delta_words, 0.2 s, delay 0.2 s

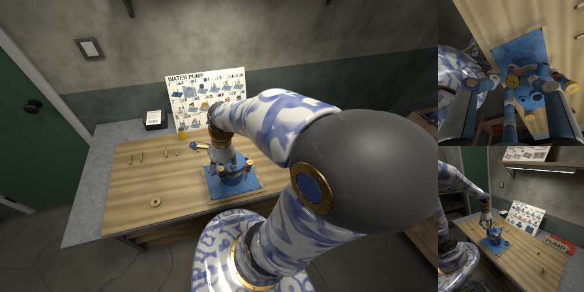R 7 538 342, 0 100 2, 62 -1 78, 24, tips 0 -19 146, 14 18 146, -17 5 146. Base. Camera 705, 0 77 64, 100 0 0

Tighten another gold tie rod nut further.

R right 0 ccw 20 open 13t500495500i508496500m494508501 B500500500
